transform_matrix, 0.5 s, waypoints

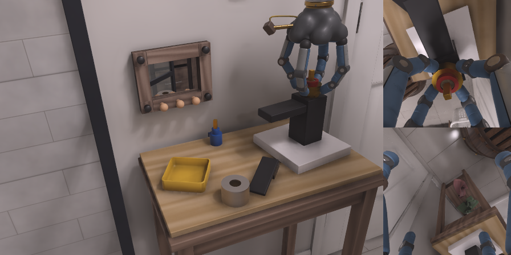R 496 -89 167, 0 0 -100, 0 100 0, 195, tips 0 -110 179, 109 0 179, 0 109 179, -109 0 179. L 640 223 192, 0 0 -100, 92 39 0, 48, tips 0 34 178, 33 0 179, 1 -33 178, -34 -1 179. Base. Camera 112 815 485, 79 -39 -46, -48 -88 -7
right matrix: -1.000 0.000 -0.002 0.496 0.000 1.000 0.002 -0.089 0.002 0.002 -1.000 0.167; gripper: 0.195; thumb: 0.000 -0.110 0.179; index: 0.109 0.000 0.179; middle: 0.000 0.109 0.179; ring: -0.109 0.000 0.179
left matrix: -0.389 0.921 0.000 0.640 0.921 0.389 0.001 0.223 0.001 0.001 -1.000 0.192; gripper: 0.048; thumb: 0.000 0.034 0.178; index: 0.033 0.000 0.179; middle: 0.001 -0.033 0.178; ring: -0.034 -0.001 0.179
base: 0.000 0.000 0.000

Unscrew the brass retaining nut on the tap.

right matrix: -1.000 0.000 -0.003 0.496 0.000 1.000 0.002 -0.089 0.003 0.002 -1.000 0.167
left matrix: -0.142 0.990 -0.002 0.640 0.990 0.142 0.003 0.223 0.003 -0.001 -1.000 0.193; gripper: 0.053; thumb: 0.000 0.037 0.179; index: 0.037 0.000 0.178; middle: 0.000 -0.037 0.178; ring: -0.036 -0.001 0.179
